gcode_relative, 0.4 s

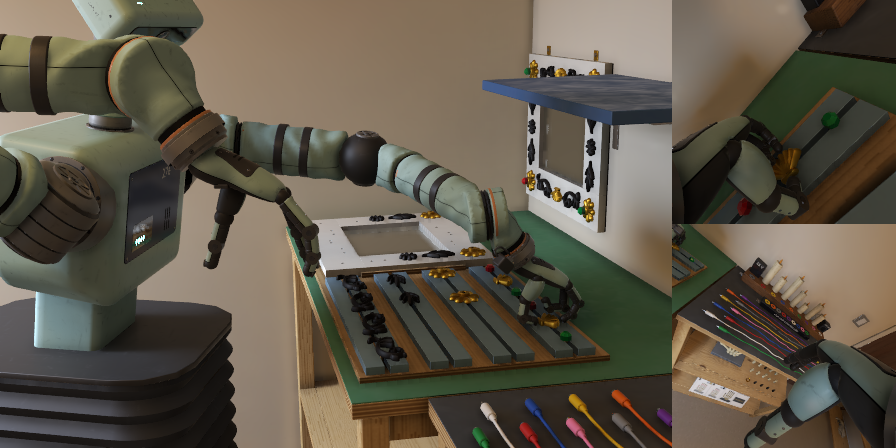R 398 -395 263, 0 0 -100, 100 0 0, 81, tips 13 -10 103, 18 89 104, 3 90 105. L 690 109 19, 0 0 -100, -94 -35 0, 22, tips 13 -15 91, 14 -63 91, 5 -36 62. Base. Camera 638 -1148 495, -21 95 -24, 98 21 -3

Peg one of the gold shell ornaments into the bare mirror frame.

T1 G91 G1 X-0.3 Y0.0 Z0.1
T2 G91 G1 X-0.9 Y-0.2 Z-1.9 A0.0 B0.0 C0.0 S18.5
T2 M100 (thumb) -0.3 -2.8 -0.1
T2 M100 (index) 0.5 3.1 0.1
